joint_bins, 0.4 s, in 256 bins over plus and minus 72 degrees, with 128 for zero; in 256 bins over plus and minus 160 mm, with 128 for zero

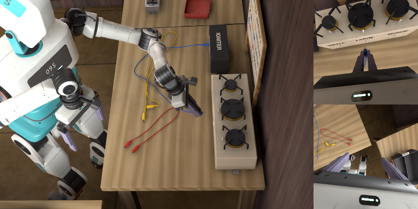R joints 134 28 -105 90 -52 98 -121, 422 -126 317, 0 0 -100, 0 -100 0, 128. L joints 62 32 -52 90 -140 103 68, 602 262 81, 36 23 -90, 51 -86 -1, 13. Torso joints 357. Base. Camera 1108 -529 1430, -40 44 -80, 82 56 -10

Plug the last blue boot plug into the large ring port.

128 128 128 128 128 128 128 255 133 128 116 117 133 118 132 0 127 128 128 128
